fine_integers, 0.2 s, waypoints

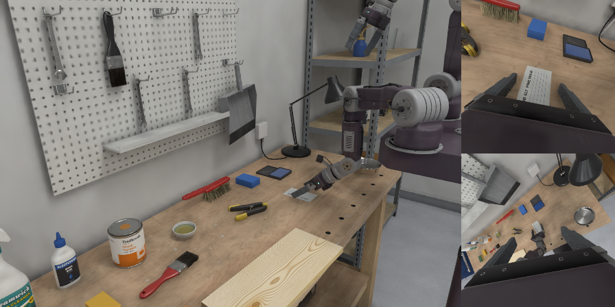R 376 -191 597, 39 17 -91, -29 -91 -29, 110. L 495 8 26, 77 1 -64, 2 -100 1, 103. Camera -130 1231 710, 60 -72 -35, -78 -63 -3
37645,-19086,59703,-28055,5094,-5233,11000,49514,816,2613,-28415,-261,-13387,10279

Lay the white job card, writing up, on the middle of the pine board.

37665,-19083,59701,-28059,5093,-5239,11000,49774,798,2544,-28415,-256,-13387,10279
